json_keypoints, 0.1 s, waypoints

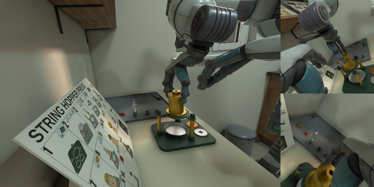R 595 -27 180, 0 0 -100, 32 -95 0, 61, tips 21 17 153, 34 98 155, 9 98 155. L 535 192 234, 26 -36 -90, -51 73 -45, 119, tips 21 14 152, 30 -130 154, 6 -130 154. Base. Camera 742 435 344, -1 -95 -30, -100 4 -7
{"right": {"points": [594.8, -27.4, 300.4, 582.6, 11.2, 180.4, 608.3, -65.8, 180.5], "thumb": [21.0, 16.7, 153.3], "index": [33.7, 98.5, 154.7], "middle": [8.8, 98.0, 154.9]}, "left": {"points": [504.4, 235.7, 341.4, 499.8, 243.1, 203.0, 571.1, 141.2, 265.0], "thumb": [21.4, 13.6, 151.9], "index": [29.9, -129.7, 153.6], "middle": [5.8, -130.3, 154.4]}, "base": [0.0, 0.0, 0.000]}

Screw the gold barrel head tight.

{"right": {"points": [594.5, -27.2, 300.0, 576.3, 8.5, 179.6, 615.6, -63.9, 180.4], "thumb": [20.8, 16.0, 152.9], "index": [33.6, 99.2, 154.5], "middle": [8.8, 98.8, 154.7]}, "left": {"points": [505.6, 234.7, 341.8, 499.9, 243.1, 203.5, 571.7, 140.7, 264.2], "thumb": [21.3, 13.5, 151.9], "index": [30.0, -129.6, 153.6], "middle": [5.8, -130.1, 154.5]}, "base": [0.1, 0.1, 0.000]}
